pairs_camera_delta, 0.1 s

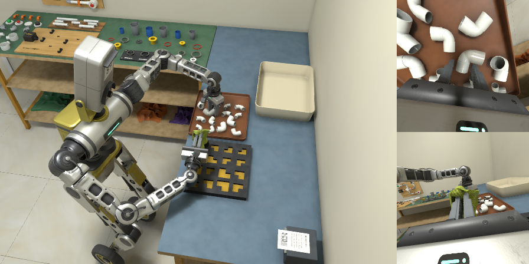R 3 15 1538, 18 -84 50, 98 13 -14, 6. L 78 -112 1836, 1 68 73, -63 -56 54, 40. Base. Camera 1292, -2 -68 -73

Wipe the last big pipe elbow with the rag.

R: position x=+0 y=+0 z=+0 grip=-1 | L: position x=+0 y=+0 z=-1 rotation rx=-0.1 ry=+0.1 rz=+0.0 grip=-40 | base forward=+0 left=+0 turn_left=+0.0
